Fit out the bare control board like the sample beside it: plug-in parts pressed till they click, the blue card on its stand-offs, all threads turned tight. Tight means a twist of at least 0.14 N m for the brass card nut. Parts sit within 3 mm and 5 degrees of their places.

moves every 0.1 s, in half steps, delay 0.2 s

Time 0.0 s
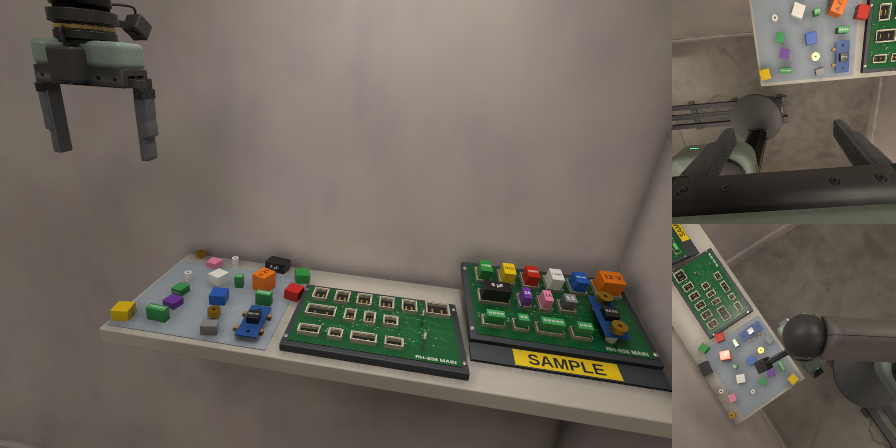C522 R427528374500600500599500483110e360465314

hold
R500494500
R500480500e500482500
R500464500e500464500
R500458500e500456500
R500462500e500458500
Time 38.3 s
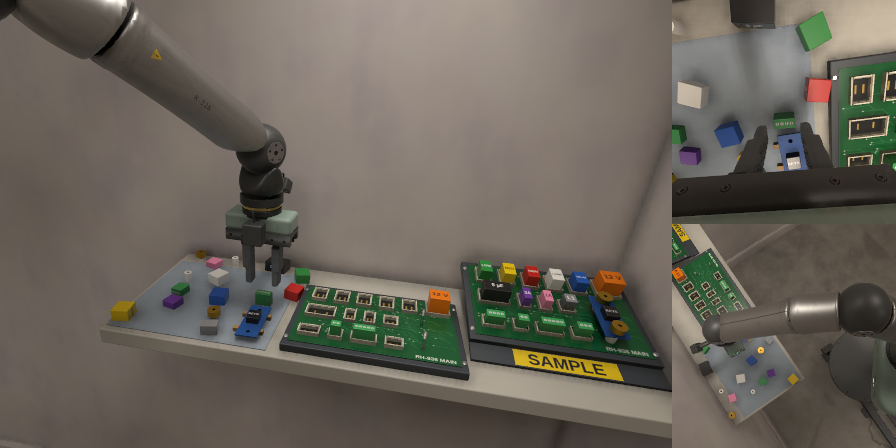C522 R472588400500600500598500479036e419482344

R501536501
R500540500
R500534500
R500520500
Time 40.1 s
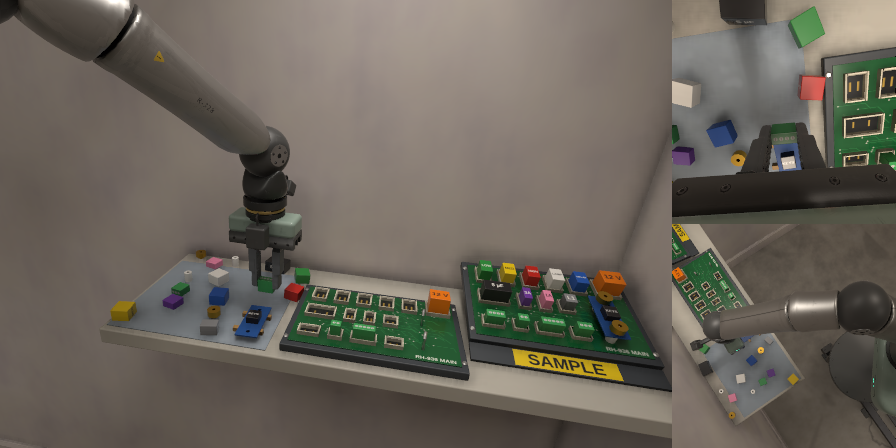C522 R475587398501600500598499478026e420482344

R572504422499496501500
R566508428500496500500
R546518450
R520526478499498499500e513514502
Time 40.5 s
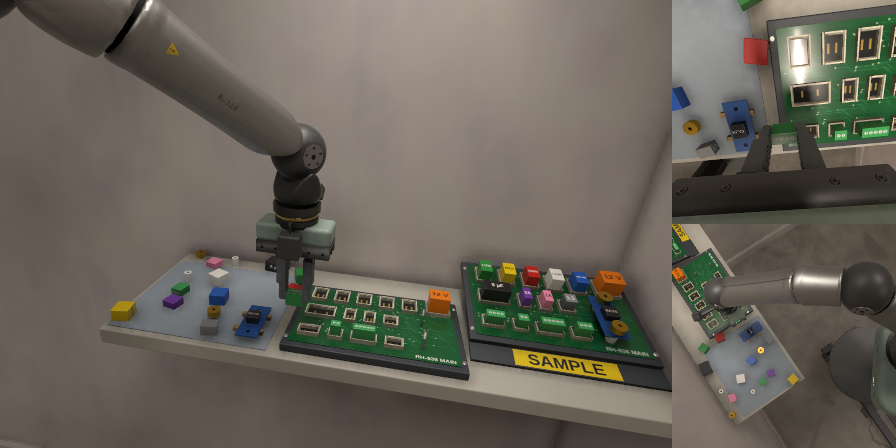C522 R490585382500600500598500481026e425482336

R506520497e504510510
Re501504504
hold
R500500500
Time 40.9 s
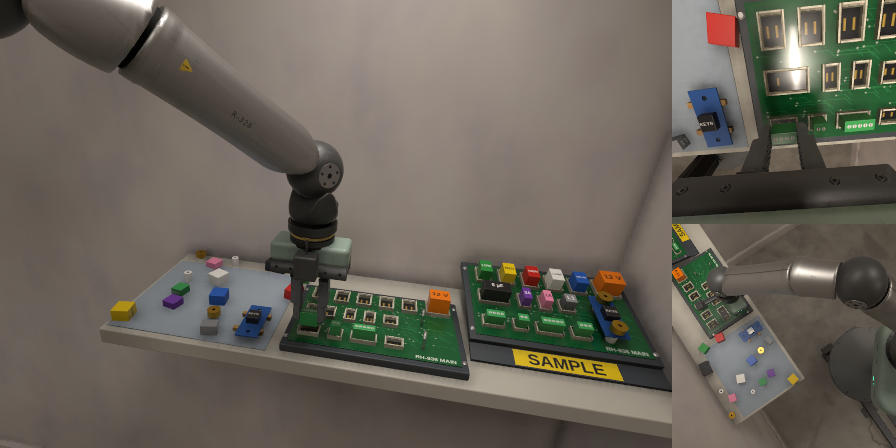C522 R494589377500600500598500483026e429485334

hold
R499508499501500501500
R500520500
R500528500
R500532500
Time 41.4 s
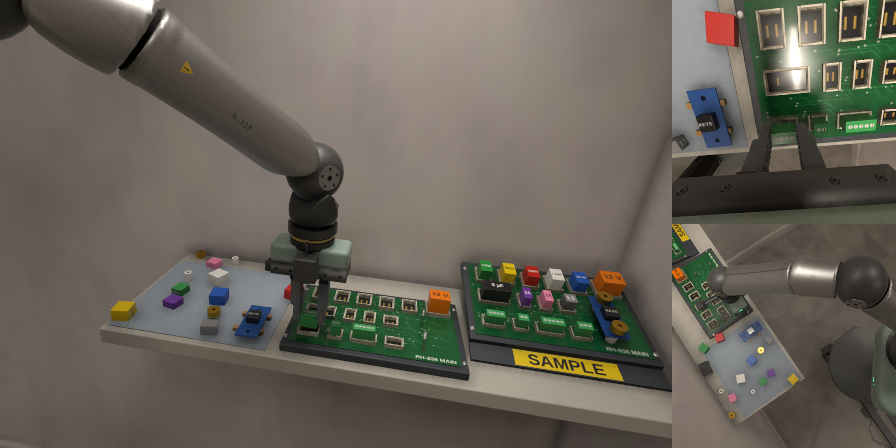C522 R494589377500600500598500483026e429485334

R500538500
R500538500
R500536500
hold
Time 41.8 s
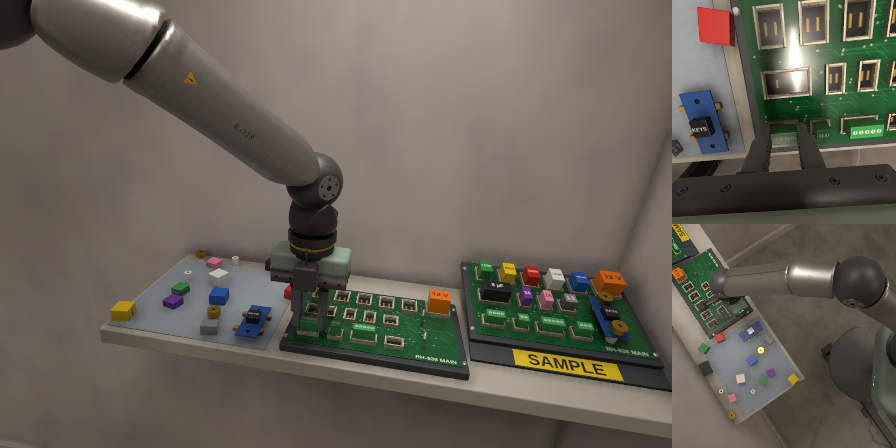C522 R494593377500600500598500483026e430487335

hold
R500518500
R500500500
R500496500
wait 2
